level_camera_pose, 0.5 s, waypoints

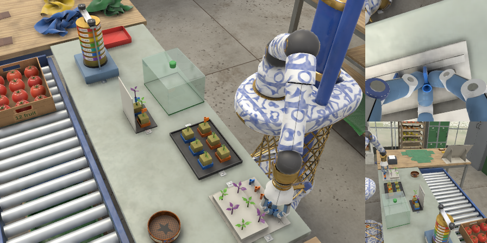R 299 1082 690, 0 100 0, -34 0 -94, 4, tips 0 -9 146, 9 5 147, -8 4 146. Base. Camera 1105, 0 70 72, 100 0 0
R575771423500600500466500406004t500500500i500500500m500500500 B500500500

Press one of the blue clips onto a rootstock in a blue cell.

R570760428500600500467500406000t500511494i483490489m514494491
